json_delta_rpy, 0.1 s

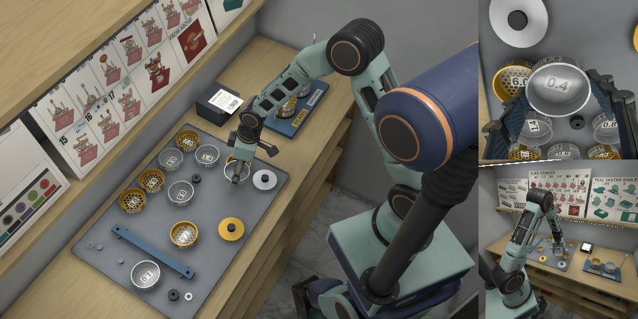R 435 277 83, 9 15 -98, -84 54 0, 78. Base. Camera -323 571 1252, 55 -22 -81, -37 -93 0

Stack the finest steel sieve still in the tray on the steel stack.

{"arm": {"position": {"x": 9.2, "y": -21.9, "z": 4.0}, "rotation": {"roll": 0.1, "pitch": 0.0, "yaw": -3.0}, "grip": 0.52}}
